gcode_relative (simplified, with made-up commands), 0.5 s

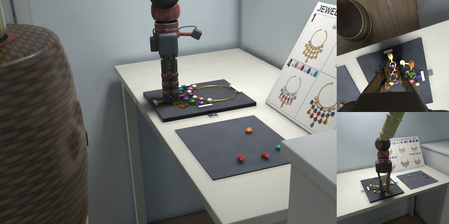R 546 358 817, 0 0 -100, 41 91 0, 21. Camera 57 -674 1246, 39 83 -39, 89 -44 -6

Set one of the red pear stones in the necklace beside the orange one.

G91 G1 X2.8 Y-40.6 Z26.8 A-0.1 B0.0 C-10.3 S20.5
